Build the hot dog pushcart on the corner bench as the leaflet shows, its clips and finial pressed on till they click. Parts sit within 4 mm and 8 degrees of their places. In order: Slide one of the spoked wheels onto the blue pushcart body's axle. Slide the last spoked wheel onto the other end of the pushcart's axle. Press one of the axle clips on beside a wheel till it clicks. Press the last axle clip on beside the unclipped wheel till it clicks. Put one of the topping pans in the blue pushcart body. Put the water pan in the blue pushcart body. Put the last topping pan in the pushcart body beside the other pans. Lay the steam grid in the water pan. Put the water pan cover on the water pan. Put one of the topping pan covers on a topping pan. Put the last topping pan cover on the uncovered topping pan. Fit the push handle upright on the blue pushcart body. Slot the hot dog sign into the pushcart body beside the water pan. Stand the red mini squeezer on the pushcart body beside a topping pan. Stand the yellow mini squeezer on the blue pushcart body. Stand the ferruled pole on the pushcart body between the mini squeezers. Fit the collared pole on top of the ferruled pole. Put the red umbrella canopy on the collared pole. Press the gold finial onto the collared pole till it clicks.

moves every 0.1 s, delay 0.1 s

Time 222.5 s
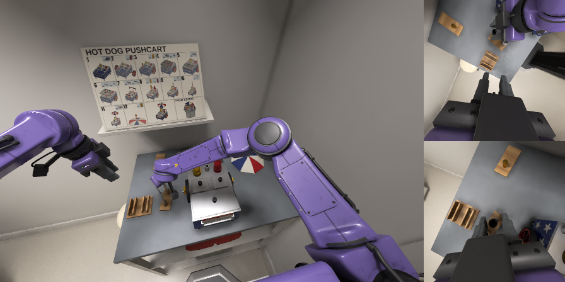C543 R443646339464587535570500571035e536557312 L419602318515598509551500414026e370566241 E488543

R500500500
R500500500500500500465
hold
hold
hold
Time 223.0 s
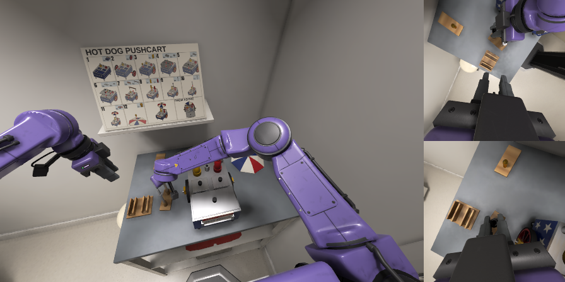C543 R443646339464587535570500571016e536558312 L419602318515598509551500414026e370566241 E488543

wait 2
R500489500
R500477500
R502468499
R505464496500501500500
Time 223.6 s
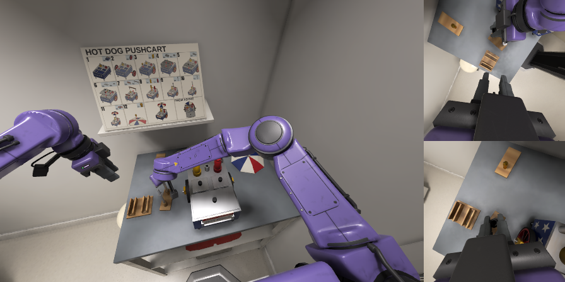C543 R443642339464587535570500571016e537556312 L419602318515598509551500414026e370566241 E488543

R511458491500502500500
R518451486500504500500
R523445482500505500500
R525443481500505499500
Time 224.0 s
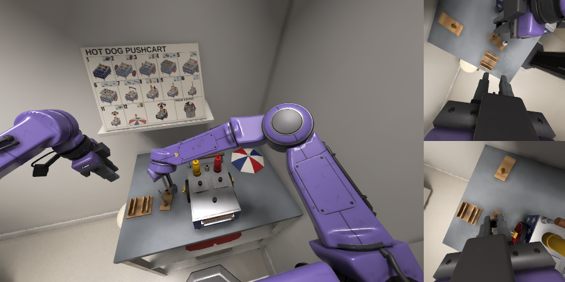C543 R447628337465586536572500570016e543546310 L419602318515598509551500414026e370566241 E488543

R525442481499505499500
R525443481499505499500
R529445483499506500500
R535449485500506500500
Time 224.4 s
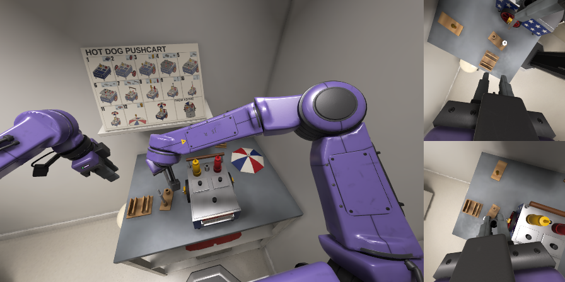C543 R455607330467587538576500565016e553534305 L419602318515598509551500414026e370566241 E488543

R545459493500507500500
R553471502500507499500
R556489516499507499500
R553504529499508499500
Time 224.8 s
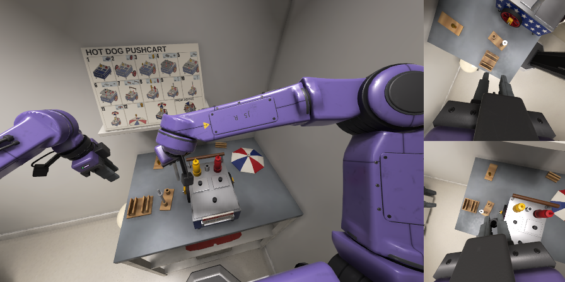C543 R470592327470586541581500559016e569527299 L419602318515598509551500414026e370566242 E488543

R546516541500508499500
R539523548500509499500
R532527552500508500500
R527526550500507500500
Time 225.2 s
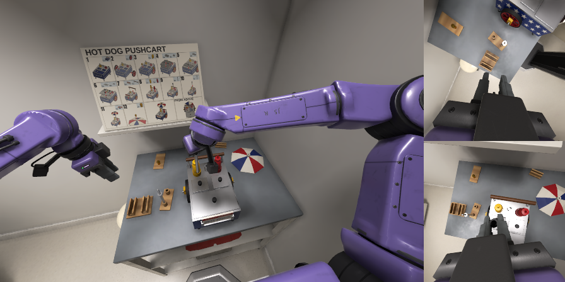C543 R487595339475587543586500551016e581530298 L419602318515598509551500414026e370566241 E488543

R518519535501505500500
hold
R503502505
hold
